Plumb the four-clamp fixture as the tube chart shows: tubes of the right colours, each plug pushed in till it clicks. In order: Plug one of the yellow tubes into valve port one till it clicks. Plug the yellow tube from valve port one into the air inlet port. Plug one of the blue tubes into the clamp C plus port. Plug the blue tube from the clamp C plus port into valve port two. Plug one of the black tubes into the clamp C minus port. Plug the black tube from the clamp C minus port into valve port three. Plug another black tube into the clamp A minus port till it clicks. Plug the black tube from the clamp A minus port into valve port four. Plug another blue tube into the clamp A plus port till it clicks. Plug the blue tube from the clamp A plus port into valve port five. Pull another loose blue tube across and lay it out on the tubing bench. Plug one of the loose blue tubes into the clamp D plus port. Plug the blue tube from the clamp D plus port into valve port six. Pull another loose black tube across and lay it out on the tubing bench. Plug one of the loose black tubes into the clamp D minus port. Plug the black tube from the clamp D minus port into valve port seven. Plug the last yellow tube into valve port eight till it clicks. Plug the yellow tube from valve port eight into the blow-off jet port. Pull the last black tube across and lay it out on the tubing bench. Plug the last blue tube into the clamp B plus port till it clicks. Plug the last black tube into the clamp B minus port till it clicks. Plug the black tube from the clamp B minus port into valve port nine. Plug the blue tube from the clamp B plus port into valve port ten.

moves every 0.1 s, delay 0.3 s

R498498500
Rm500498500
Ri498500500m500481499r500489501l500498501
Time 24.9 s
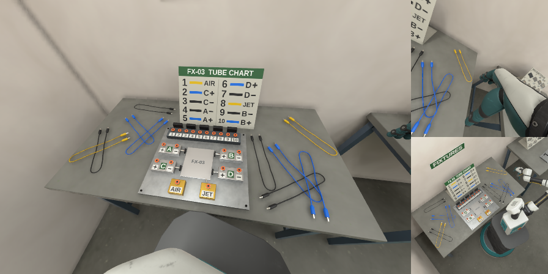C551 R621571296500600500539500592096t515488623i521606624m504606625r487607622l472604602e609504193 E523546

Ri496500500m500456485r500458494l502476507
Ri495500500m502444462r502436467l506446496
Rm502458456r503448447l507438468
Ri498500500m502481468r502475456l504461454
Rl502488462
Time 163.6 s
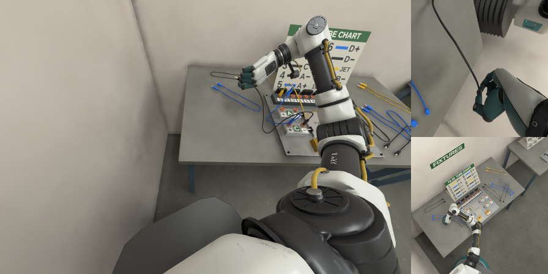C557 R539576372430554547458523412002t518534606i518558608m507545562r490543556l478542550e599567300 E473548

B502499473
hold
hold
hold
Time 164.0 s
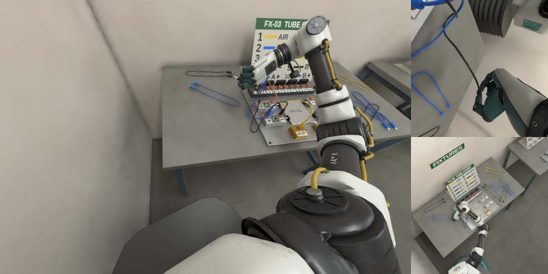C557 R539576372430554547458523412002t518534606i518558608m507545562r490543556l478542550e599567300 E473548

hold
hold
R509492504502503499500
R519486510503507497500
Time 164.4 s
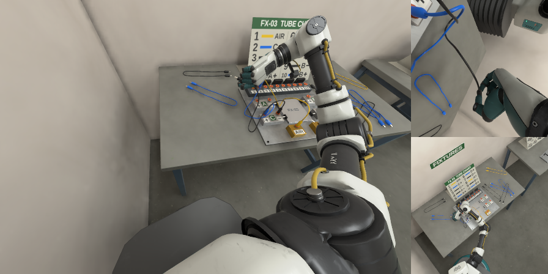C557 R539576372430554547458523412002t518534606i518558608m507545562r490543556l478542550e599568300 E473548

R533486518504512495500
R543491525504516495500
R549495529503520495500
R549497528502522496500t500506497i502493496
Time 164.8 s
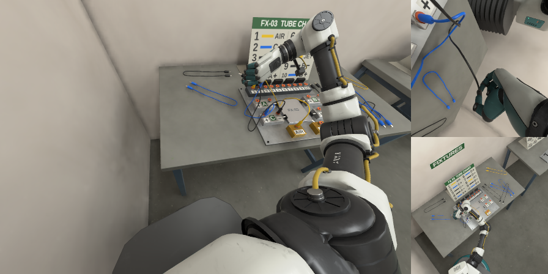C557 R547573377437555555452527417002t518534606i518558608m507545562r490543556l478542550e601564299 E473548

R538498522496524499500t500507496i502492495
R526498515489526503500t500509495i502490494
R516498510486527506500t501511495i502489493
R513497508485527508500t500506497i501492495r500501499
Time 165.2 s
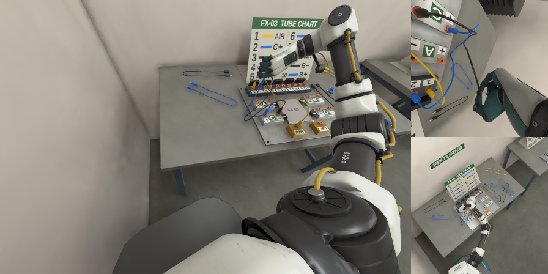C557 R567572389459558570431530435002t517534606i519558608m507545562r490543556l478542550e603560297 E473548

R513497507485526509500t500505498i500494496
R512498506485526510500
R511498506485526511500
R510499505485525511500t501505498
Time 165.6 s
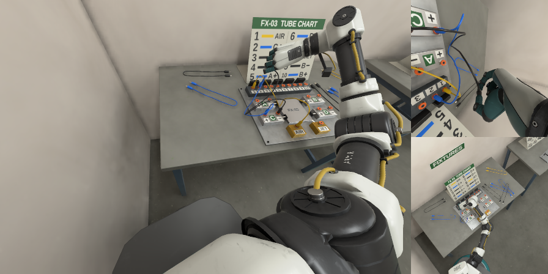C557 R574573393478569569409510461002t517534606i520558608m507545562r490543556l478542550e604558297 E473548

R509499505485524512500
R508499504485524513500
R508499504485524514500
R508500504485524514500
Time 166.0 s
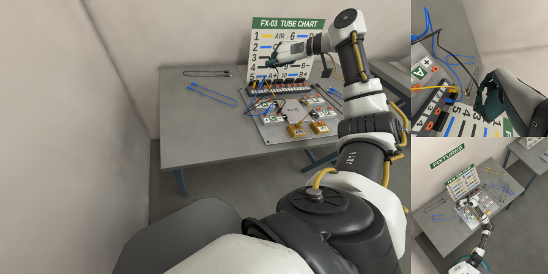C557 R579573396489581558401490495002t517534606i519558607m507545562r490544555l478542550e605558296 E473548

R508501503485523515500
R507501503485523515500
R507501502485522516500
R506502502485522516500
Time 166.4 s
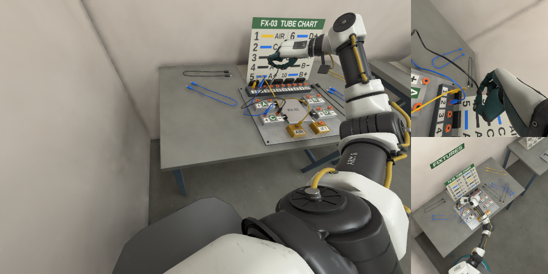C557 R582574397489589545407475528002t517534606i519558607m507545562r490544555l478542550e606557295 E473548

R506502502485521517500
R505502502485521517500
R505503501485521517500
R505503501484521517500
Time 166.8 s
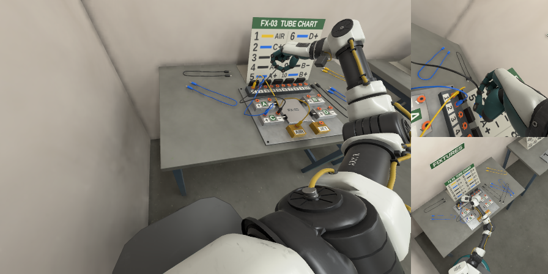C557 R585576399478594527432465564002t517534606i519558607m507545562r490544555l478542550e607556294 E473548

R505504501484521517500
R504505501484521517500
R504506500485520517500
R504507500484520518500
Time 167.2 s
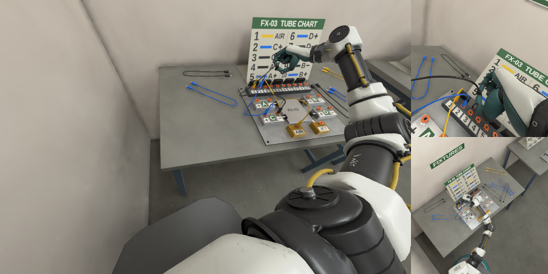C557 R586578400463591517459468585002t517534606i519558607m507545562r490544555l478542550e608556293 E473548

R504508499484520517500
R503512499484520516500
R503520498488516511500
R502528498493511505500
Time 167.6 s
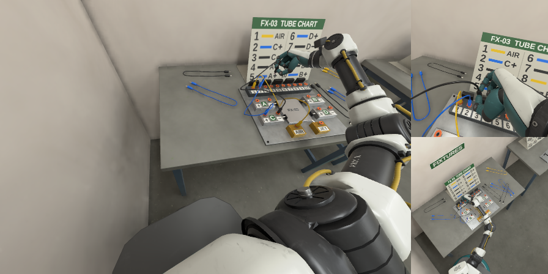C557 R588581400445583510492483598002t517534606i519558607m507545562r490544555l478542550e608556292 E473548

R501529498496506502500
R500525497498503501500
R500515497499502501500
R499506497
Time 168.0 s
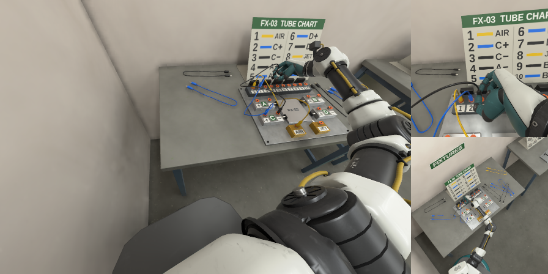C557 R589591401436576510513498599002t517534606i519558607m507545562r490544555l478542550e609556290 E473548

R499500497
R499499497
hold
hold
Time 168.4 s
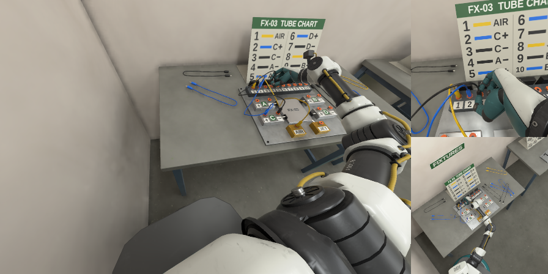C557 R589597401435576510516500599002t517534606i519558607m507545562r490544555l478542550e609560290 E473548

hold
hold
R500497497
hold
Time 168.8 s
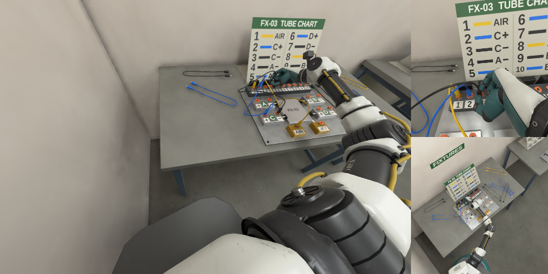C557 R589597401435576510516500599002t517534606i519558607m507545562r490544555l478542550e609560290 E473548

R500497497
hold
hold
hold
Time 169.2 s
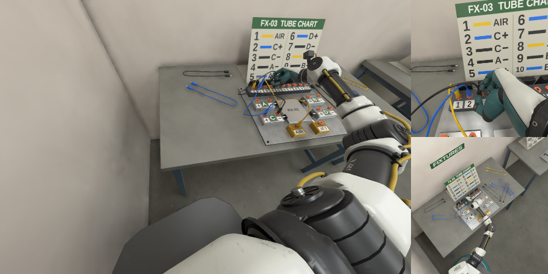C557 R589597401435576510516500599002t517534606i519558607m507545562r490544555l478542550e609559290 E473548

hold
hold
R500498498
R500499500
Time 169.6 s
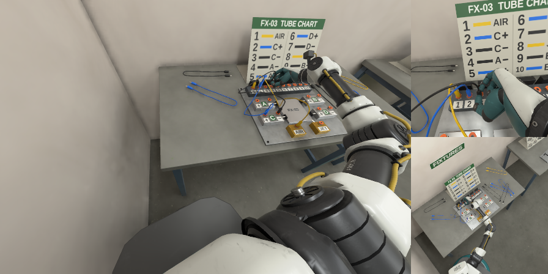C557 R589597401435576510516500599002t517534606i519558607m507545562r490544555l478542550e609559290 E473548

R499500502
R498501503501500501500
R498501503
R499501503
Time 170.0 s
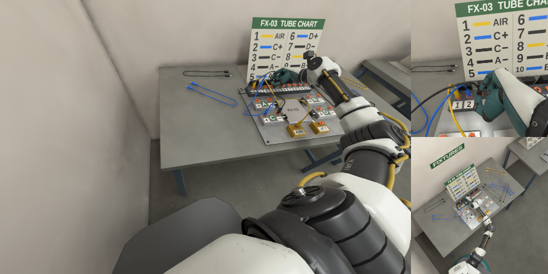C557 R589597401435576510516500599002t517534606i519558607m507545562r490544555l478542550e608562291 E473548

R499500503
R498501503501501500500
R498500503
R499500503501500501500t501506497i500495498
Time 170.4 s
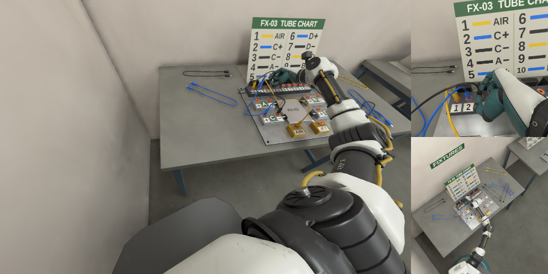C557 R589599403435575511516499599002t517534606i519558607m507545562r490544555l478542550e605566293 E473548

R499500503
R498502501
R499501499t501507497i501493497
R499501497
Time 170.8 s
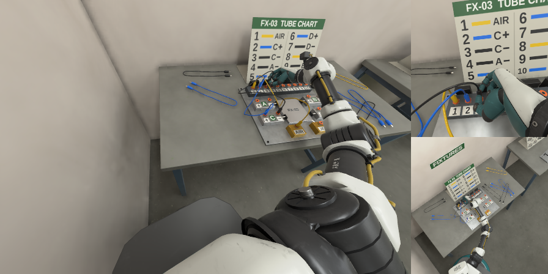C557 R588600406434574512516498599002t517534606i518558608m507545562r490544555l478542550e601570296 E473548

R499501497
R499500498
R500500499
R499499497
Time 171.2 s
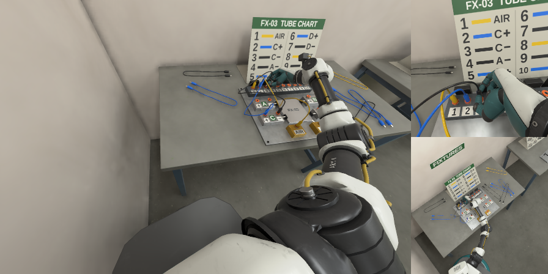C557 R588601406434574512516498599002t517534606i518557608m507545562r490544555l478542550e601570296 E473548

R499499496
R500499497
Rt501509496i501492496
R499500498t502510495i502490495
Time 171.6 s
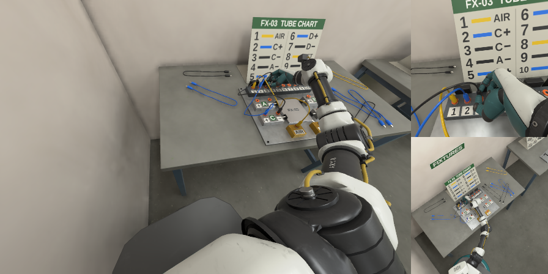C557 R588602406434574512516498599002t517534606i518558608m507545562r490544555l478542550e601571296 E473548

R499501498t502512494i503489494
R499502498t502514493i503487493
R499502498t502515492i502486491
R499501498t501516491i500485490
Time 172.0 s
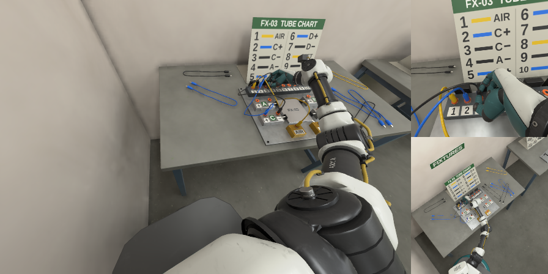C557 R588602406434574512516498599002t518534606i520557608m507545562r490544555l478542550e601571296 E473548

R499498498i503485491
hold
Rt501516491
hold
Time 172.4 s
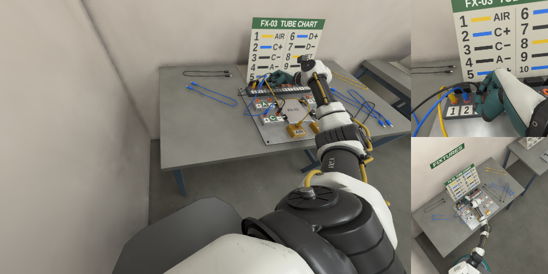C557 R588603406434574512516498599002t518534606i519557608m507545562r490544555l478542550e600571297 E473548

hold
hold
R499500497t501514492i502487491
R499503497t501512494i501488493
